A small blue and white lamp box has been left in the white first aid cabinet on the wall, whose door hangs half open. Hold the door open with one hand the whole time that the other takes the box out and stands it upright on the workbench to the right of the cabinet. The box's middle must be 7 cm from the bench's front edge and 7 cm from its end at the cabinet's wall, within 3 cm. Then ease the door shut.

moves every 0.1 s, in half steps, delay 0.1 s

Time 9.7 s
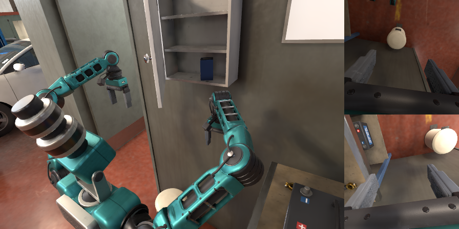C528 R538630413500600500419500559094e534589341 L432592460500600500419500559094e373567428

hold
R500496500 L500496500
R500484500e500484500 L500484500e500484500
R500468500e500466500 L500468500e500466500
R500454500e500456500 L500456500e500458500
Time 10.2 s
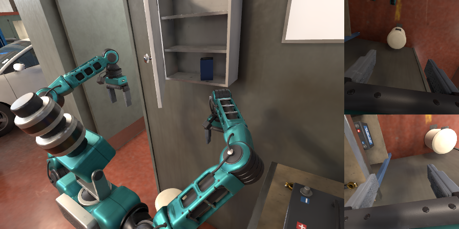C528 R538628413500600500419500559094e534587341 L432589460500600500419500559094e373566428

R500448500e497456501 L500448500e504456500
R500450500e499456502 L500450500e504458500
R500458500e500458500 L500458500e500458500
R500460500e500460500 L500460500e498458499
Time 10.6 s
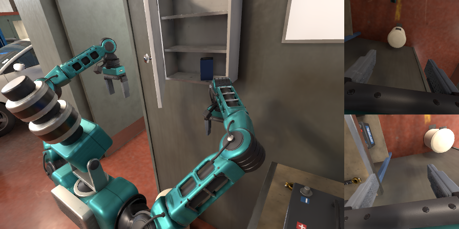C528 R538617413500600500419500559094e533578341 L432579460500600500419500559094e374556428

R500462500e500460500 L500460500e498460499
R500462500e500460500 L500462500e500460500
R500462500e500460500 L500462500e499460502
R500468500e503462499 L500468500e495460501
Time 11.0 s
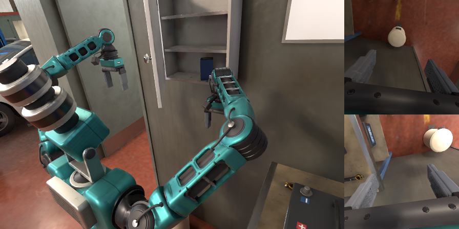C528 R538607413500600500419500559094e533566341 L432569460500600500419500559094e373545428

R500484500e504474498 L500484500e495472501
R500496500 L500496500
hold
hold
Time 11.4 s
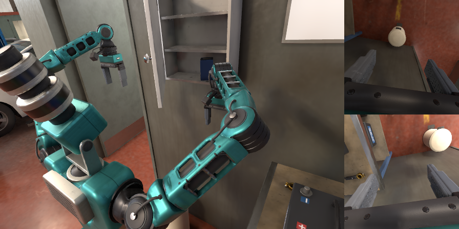C528 R538605413500600500419500559094e534563341 L432567460500600500419500559094e373541428

hold
L501498498500500500471
R500496504504508500500 L504498498497500498500
R500492507508516502500 L506498497492500493500e495510516
R499486513516530505500 L511494493487498487500e491518527
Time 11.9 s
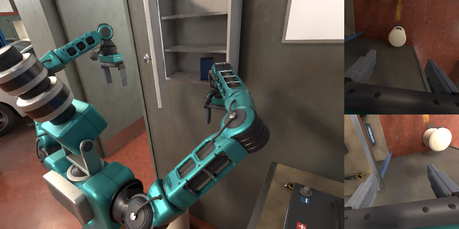C528 R538605414500600501421499561094e534563341 L433566459501600499419501559092e373541428

R500482521523542504500 L516492489481498482500e491522534
R502476524527554505500 L521488484474498478500e490528541
R504472528531562507500 L524486484471496474500e488534544
R502470532535564507500 L524486484471496474500e487538546
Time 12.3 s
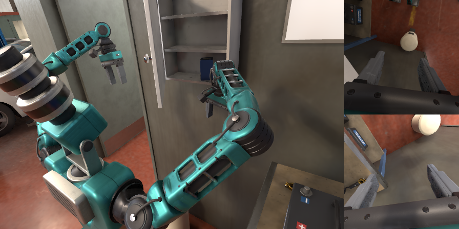C528 R538601418500599517443486581094e534562336 L436565457514598485420520557065e371546435

R503470530535564507500 L524484484471496474500e488540544
R504468528534564506500 L524484484470496473500e487542541
R507468527534564506500e493492480 L524484484470498473500e488544540
R507470527535564507500e497494485 L524482484470498473500e489544538
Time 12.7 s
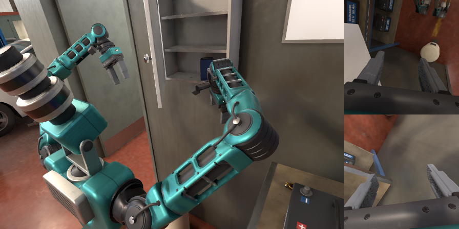C528 R539593425512590543494458590094e532559329 L442561453536585462426551545065e368557447

R508470526534562509500e496496491 L524482484471496471500e488546537
R505468526536558514500e498498496 L524482484472496472500e487548534
R500468528537554520500 L523480485471498474500e492550533
R497470528540546526500 L523480485470498473500e492552533
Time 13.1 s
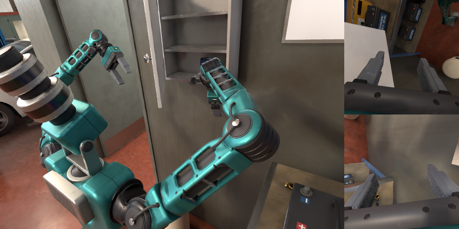C528 R541587430526579555531439573094e532558328 L447557450551569448437571532065e366565453

R493470531544538533500 L521480487470496473500e490554529
R493468531545534538500 L521478487470496473500e492554525
R492470530547532539500e516520493 L521478487471498474500e495554525
R493470531548530540500 L521478487471498474500e497556521
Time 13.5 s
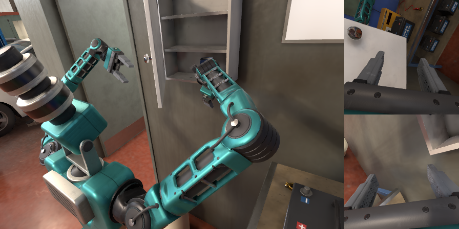C528 R540580437528566570565434537094e531557327 L451553446564543437453587512065e364576459

R493468531548530540500 L520478489470496473500e497560521
R492466530547530539500 L518478490470496473500e501556519
R492466530548530540500 L518478490472498472500e503556515
R497468528548530540500 L520478489472498472500e510558515
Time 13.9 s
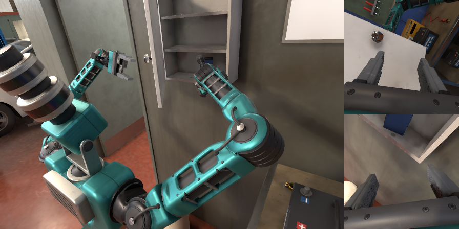C528 R538573444529546584587451497094e533559326 L456548444572514432472595490065e364589464

R496470526547530539500 L519480491471496474500e511560513
R496472523543528534500 L516482493472498477500e515556511
R495474520537524531500 L510484494477498480500e518546508
R501482514526516522500 L509488496486498485500e513536505
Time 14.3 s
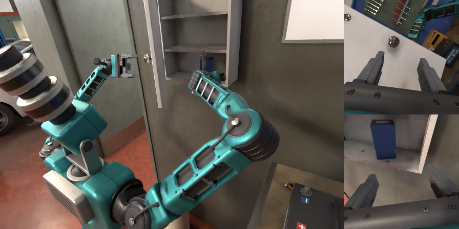C528 R537567450538525589592483465094e532558329 L460543442573486434491595469065e367601467

R502490508517510515500e502502508 L506492497490498489500e512524503
Re504506509
R499500502502502501500
hold
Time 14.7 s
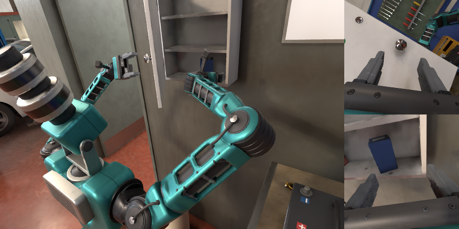C528 R537564452543518588590500456094e532559332 L461541441573474436499592462065e369607468

hold
L512494488500500500490e519504504
L525488477e538500506
L544484461e556500507
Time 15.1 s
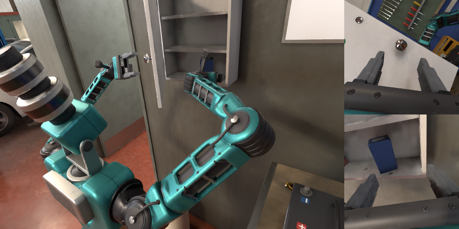C528 R537564452544517588590500456094e532559332 L462541440573474436499592462063e370607468

L554478448500500500493e573498506
L553478450e571492502
L542480460e561492499
L526488476e540500498
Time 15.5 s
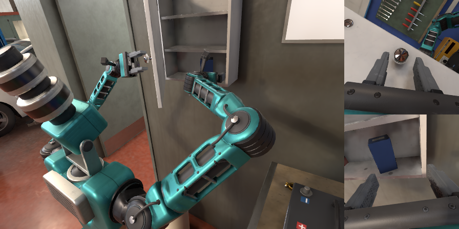C528 R537564452544518588590500456094e532559332 L473537430572474436499592462048e384606469

L513496489e524502498
L505498496
hold
hold
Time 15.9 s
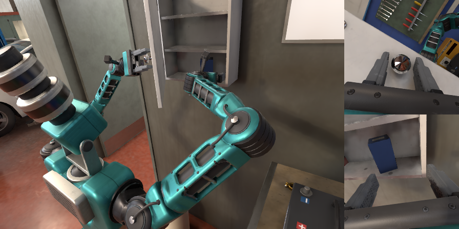C528 R537564452544518588590500456094e532559332 L477535427573474436499592462048e391606469

L500502500500500500460
L500502500500500500460
L500500500500500500460
L500500500500500500460
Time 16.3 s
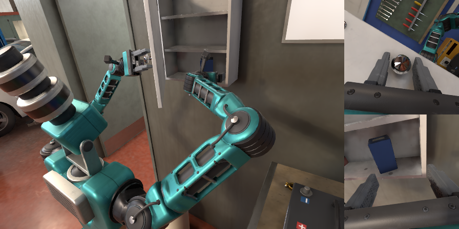C528 R537564452543517588590500456094e532559332 L477535427573474436499592462040e391606469

L500500500500500500464
hold
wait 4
L490500501500504500500
L478500501500508500500
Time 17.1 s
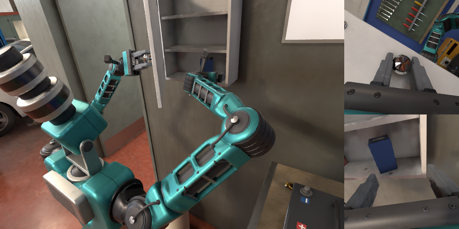C528 R537564452543517588590500456094e532559332 L476535427572474436499592462034e391606469

R499500502 L460500504500516500500
R500500504 L441500509500522500500e513530498
R497498512500498500500 L421500516500528500500e528540496
R496498523500496500500 L409500525500534500500e535542492
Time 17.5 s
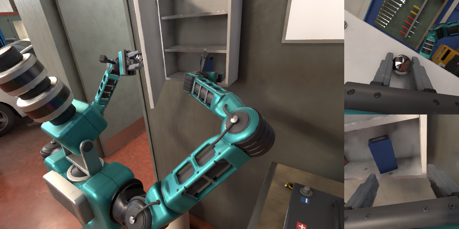C528 R537564453543517588590500456094e532559334 L466535428563474427494592462034e393613468

R493500535500494500500 L405500532500536500500e543530490
R493500544500492500500 L409500537500536500500e547522488
R492498549500492500500 L422500538498530499500e547512488
R491496548500490500500 L439500534498524499500e544502489
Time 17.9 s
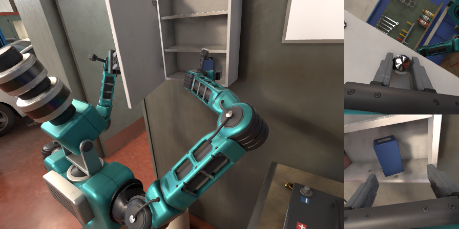C528 R535563460540518590592500460094e531559338 L447535434544475414485592465034e400617467

R491498543500492500500 L460500525500518500500e534498490
R494498538500494500500 L477500515500510500500e520498493
R495498527502494501500 L491500507e508498498
R497500517 L497500501500502500500
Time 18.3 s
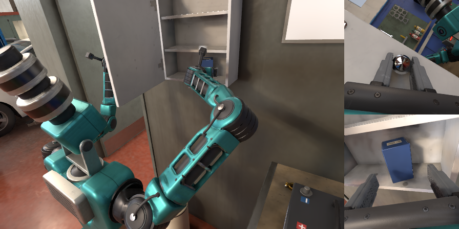C528 R534563469534518592594500465094e529559346 L437535440532474409480592467034e407617465

hold
R499498502
hold
hold
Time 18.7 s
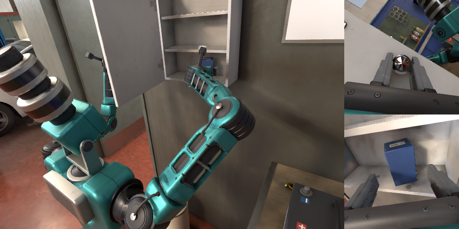C528 R533563472533517593594500467094e528559348 L437535440531474409480592467034e407616465

R505500515500496500500
R511500532500492500500
R518500557498488499500 L500500500
R522500573500486500494
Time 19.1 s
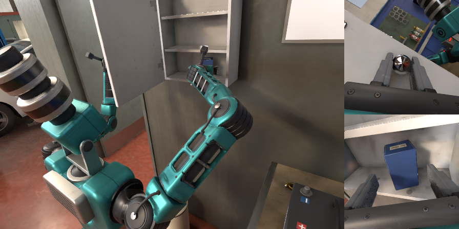C528 R535563479528518594596500472094e528561354 L437535440531474409480592467034e407616465

R521500575500488500500
R520500565501490498494
R511498544501494498494
R506500525
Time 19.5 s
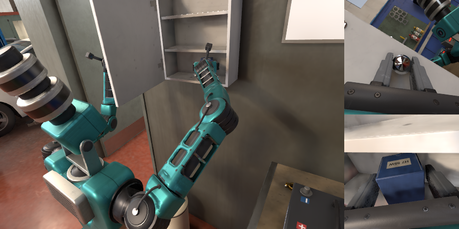C528 R539563492520518596598500479082e524569367 L437535440531474409480592467034e407616465

R504498509
hold
R500500500
R500500500502500501494
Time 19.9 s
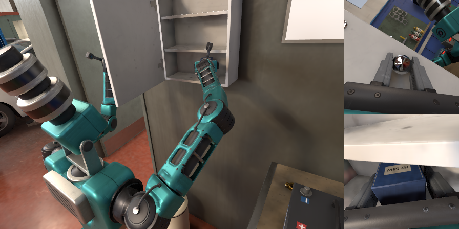C528 R540563494520518596598500479082e524569369 L437535440531474409480592467034e407616465

hold
R500500500500500500494
hold
R500500500500500500494
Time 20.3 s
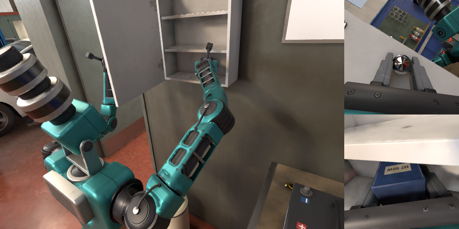C528 R540563494520517596598500479070e524569369 L437535440531474409480592467034e407616465

hold
R500500500500500500494
hold
R500500500500500500494
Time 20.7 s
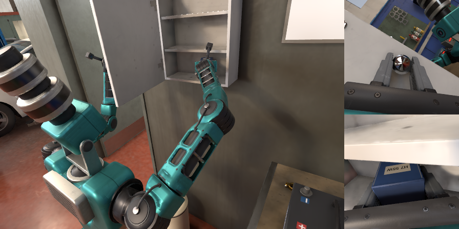C528 R540563494520517596598500479063e524569369 L437535440531474409480592467034e407616465

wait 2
R500498500
R500494500
R495488492
R489486484
R477486468e501466466
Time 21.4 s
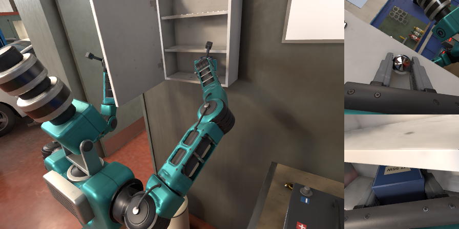C528 R538560492520517596598500479063e524568367 L437535440531474409480592467034e407616465

R466488452
R453492438
R449500428
R457506426497504501500
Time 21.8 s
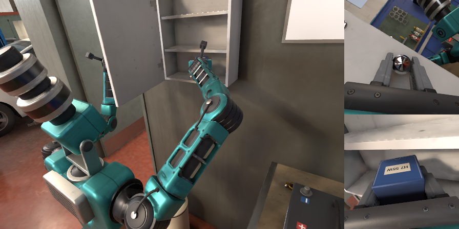C528 R530559481520517596598500479063e525561357 L437535440531474409480592467034e407616465

R473514428497508501500
R501526436500512500500
R531536439500518500500e521506452
R557546443499524502500e523512458
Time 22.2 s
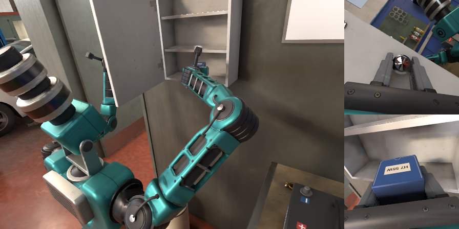C528 R527563466527517595596500472063e528558344 L437535440531474409480592467034e407616465

R574552446500528500500e526522467
R581558448500530500500e526526471
R583556449500530500500e524526475
R583554446498530499500e523528476
